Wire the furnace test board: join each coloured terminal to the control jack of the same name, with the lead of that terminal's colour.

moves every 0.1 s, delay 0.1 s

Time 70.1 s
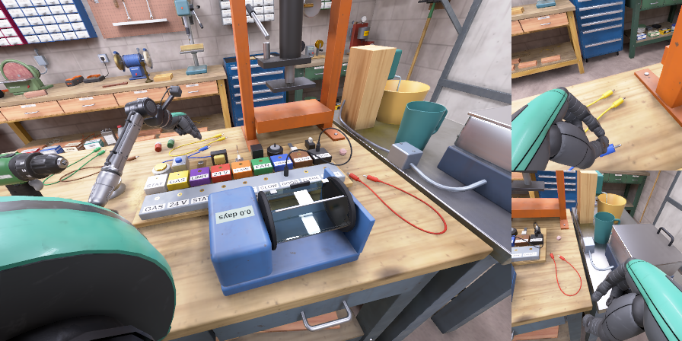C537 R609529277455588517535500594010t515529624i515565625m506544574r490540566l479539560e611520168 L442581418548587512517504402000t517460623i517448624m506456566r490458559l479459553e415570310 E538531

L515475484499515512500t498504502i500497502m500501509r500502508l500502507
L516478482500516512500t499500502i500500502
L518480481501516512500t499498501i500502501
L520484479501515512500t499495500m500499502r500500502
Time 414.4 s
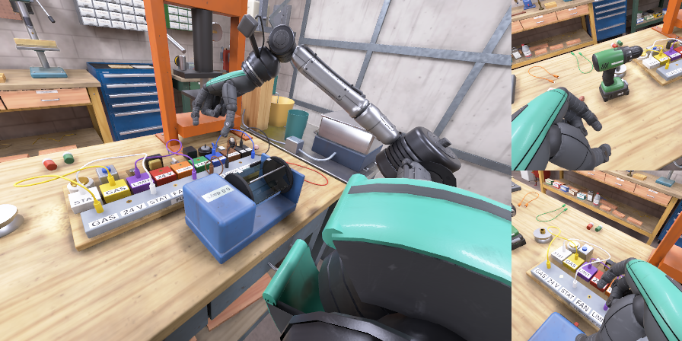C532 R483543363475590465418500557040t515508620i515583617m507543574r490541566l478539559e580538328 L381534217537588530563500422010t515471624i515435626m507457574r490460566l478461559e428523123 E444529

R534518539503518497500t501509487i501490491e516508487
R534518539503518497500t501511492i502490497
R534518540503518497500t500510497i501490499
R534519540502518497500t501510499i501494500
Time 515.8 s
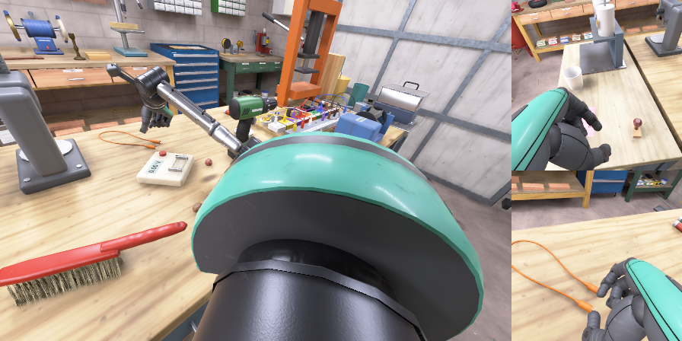C536 R419581408464593494504508600010t518529607i517565608m506544575r490540566l479539559e508562348 L389532182527588540583500444010t515471624i515435626m507457574r490460566l478461559e462521107 E426534

R501491522504506498500e490485503
R503491520504506498500e492487503
R504493517504505498500e494489503
R504493513503504498500e496491502
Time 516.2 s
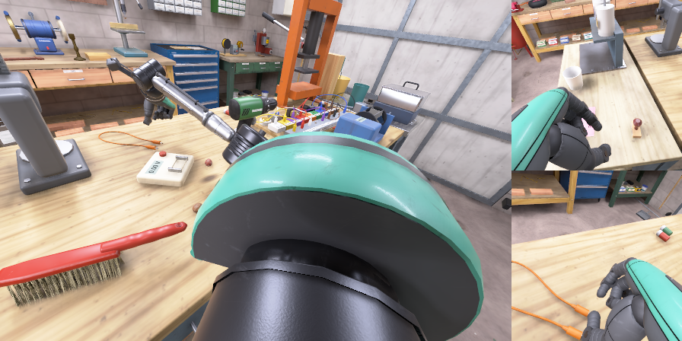C536 R420578417467595502512502599010t518529607i517565608m506544575r490540566l479539559e504557349 L389533182527588540583500444010t515471624i515435626m507457574r490460566l478461559e462521107 E426534

R503494509502503499500e497493501
R502497506
hold
hold
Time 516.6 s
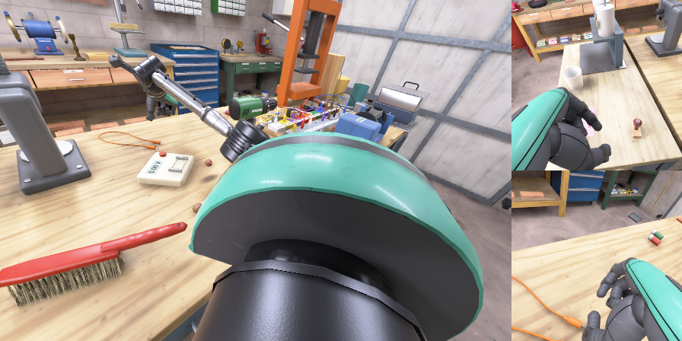C536 R421577420468595504515500599010t518529607i517565608m506544575r490540566l479539559e503555349 L389533182527588540583500444010t515471624i515435626m507457574r490460566l478461559e462521107 E426534

hold
R498511500501500499500
R495524500502501499500
R492535501
R491540502502501500500
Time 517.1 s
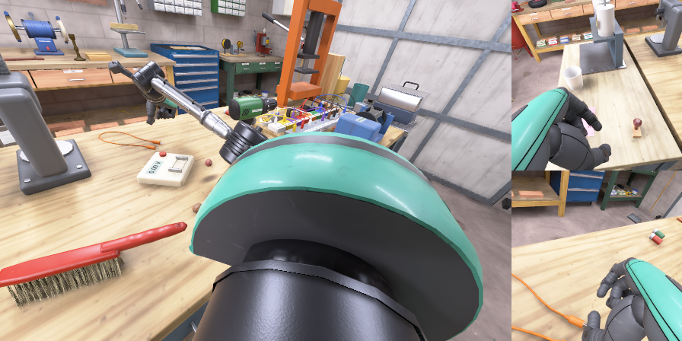C536 R420582420469595506515499599010t518529607i517565608m506544575r490540566l479539559e502557349 L389533182527588540583500444010t515471624i515435626m507457574r490460566l478461559e462521107 E426534

R492540501502501500500
R494536500502501499500
R498527500
R502518500
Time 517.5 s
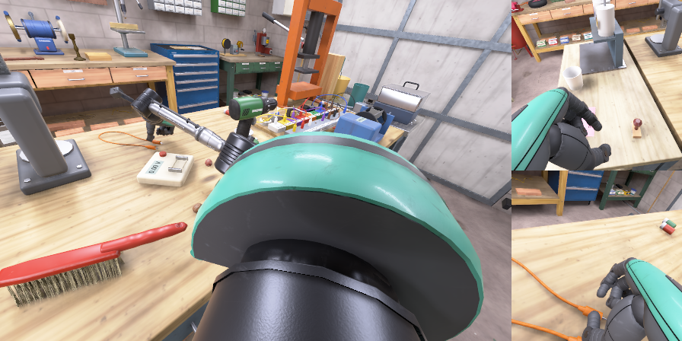C536 R417600421470595509517496599010t518529607i517565608m506544575r490540566l479539559e499563346 L389533182527588540583500444010t515471624i515435626m507457574r490460566l478461559e462521107 E426534

R502511500
R501513499
Rt497499500
R499513500
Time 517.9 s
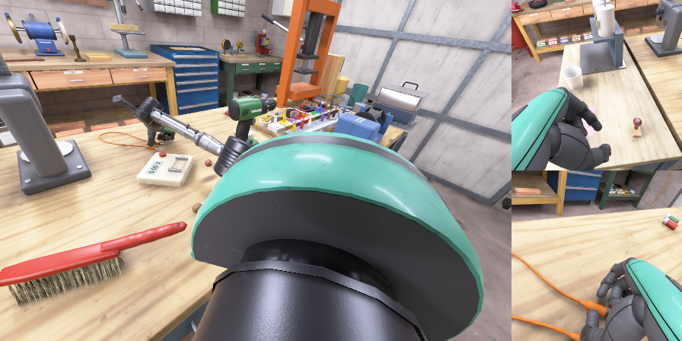C536 R417602422469595508517497599009t520530606i517565608m506544575r490540566l479539559e499563346 L389533182526588540583500444010t515471624i515435626m507457574r490460566l478461559e461521108 E426534

Rt496498501
Rt495498502
Rt496501501i500497500
R499512500t497504501i500495500
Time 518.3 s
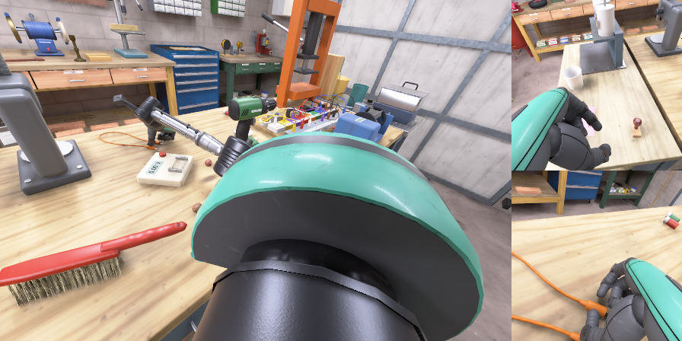C536 R417602422469595508517498599010t520530606i517565608m506544575r490540566l479539559e499563346 L389533182527588540583500444010t515471624i515435626m507457574r490460566l478461559e462521108 E426534

R500510500i501495500
R500505500t498503501i501495500
R500500501t498502500i501495500
R500495501t498502500i501495500
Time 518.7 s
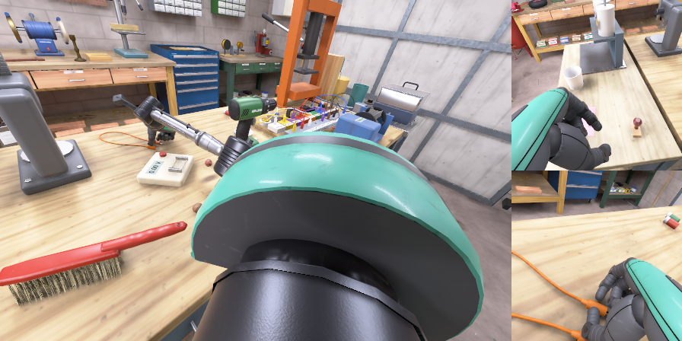C536 R417602421470595508517497599002t520534607i519559608m506543575r490540566l479539559e500563346 L389533182527588540583500444010t515471624i515435626m507457574r490460566l478461559e462521107 E426534

R500489500t498502500i500495500
R500486499t499500499i500498498m500500499
R500487499t500503498i500496497m500500497r500500498l500500499
R500492500t500501500i500498500m500501500r501500500l500500501
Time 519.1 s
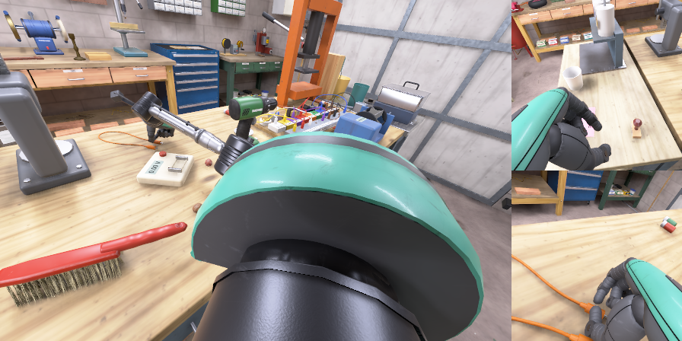C536 R417598421470595509517496599000t517536606i519554607m506543574r490540566l479539559e500562346 L389533182527588540583500444010t515471624i515435626m507457574r490460566l478461559e462521107 E426534

Rt500503501i500497501m500500501r500500501l500500501
Rt500503501r500500501
Rt500504500
R500499499t500498500i499505500
